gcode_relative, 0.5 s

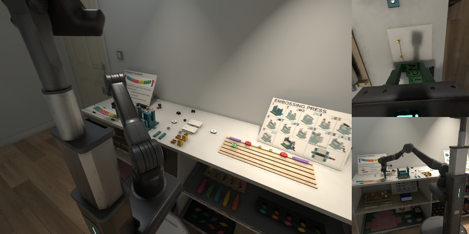R 439 604 31, 0 -1 -100, -100 1 0, 45. Base. Camera -311 -365 654, 75 45 -49, 52 -85 1

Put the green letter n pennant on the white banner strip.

G91 G1 X-0.6 Y-0.7 Z-23.7 A0.0 B0.0 C0.0 S35.1
